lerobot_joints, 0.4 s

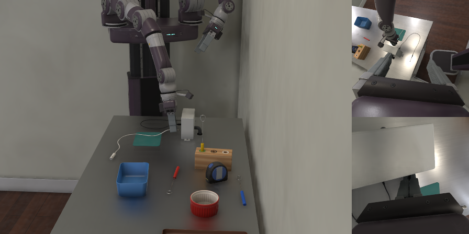R joints -21 93 -7 58 -4 19 127, 596 8 34, 27 8 -96, 94 -24 25, 6. L joints 23 12 30 121 70 43 -3, 374 168 316, 25 -59 -77, -95 0 -31, 94. Torso joints 902. Base. Camera 2435 -303 817, -92 16 -36, 17 98 0
{"right_j1.pos": -20.6, "right_j2.pos": 93.3, "right_j3.pos": -6.5, "right_j4.pos": 57.8, "right_j5.pos": -3.9, "right_j6.pos": 18.8, "right_j7.pos": 127.1, "right_grip.pos": 7, "left_j1.pos": 22.9, "left_j2.pos": 11.5, "left_j3.pos": 30.0, "left_j4.pos": 120.9, "left_j5.pos": 70.0, "left_j6.pos": 42.7, "left_j7.pos": -2.6, "left_grip.pos": 100, "t1.pos": 902.3, "forward.pos": 0.0, "left.pos": 0.0, "turn_left.pos": 0.0}

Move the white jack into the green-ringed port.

{"right_j1.pos": -22.3, "right_j2.pos": 87.9, "right_j3.pos": -3.0, "right_j4.pos": 66.4, "right_j5.pos": -8.6, "right_j6.pos": 12.4, "right_j7.pos": 133.5, "right_grip.pos": 0, "left_j1.pos": 23.0, "left_j2.pos": 11.7, "left_j3.pos": 30.0, "left_j4.pos": 120.8, "left_j5.pos": 69.9, "left_j6.pos": 42.8, "left_j7.pos": -2.5, "left_grip.pos": 100, "t1.pos": 902.2, "forward.pos": -0.1, "left.pos": -0.1, "turn_left.pos": 0.0}
